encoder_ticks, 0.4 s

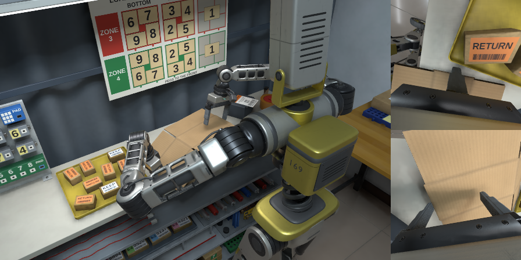R joints 82 24 -85 87 91 -80 52, 466 -24 114, -4 24 -97, -18 95 25, 110. L joints 28 64 -39 104 75 -81 -51, 399 318 14, 4 -20 -98, 98 19 0, 0. Torso joints 456. Base. Camera -469 646 890, 69 -42 -59, -54 -84 -3
2977,2317,1084,3043,3081,1137,2637,110,2372,2777,1607,3235,2904,1125,1473,0,456,0,0,2048

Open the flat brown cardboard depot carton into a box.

2981,2308,1093,3049,3087,1143,2649,110,2371,2773,1610,3237,2914,1132,1472,0,456,0,0,2048
